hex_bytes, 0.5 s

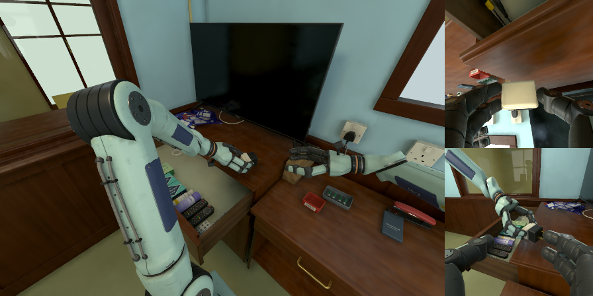R 268 427 513, -89 25 39, 43 11 90, 80, tips 0 -52 176, 15 50 178, -15 50 178. L 101 513 623, 78 55 31, -32 -7 94, 54, tips 0 39 176, 15 -37 178, -15 -37 178. Camera 790, 0 58 81, 100 0 0

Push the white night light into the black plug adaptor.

80080080080080080079E80080080080080080080080080093E8589E27FD820725BE8800800800800800800800800800
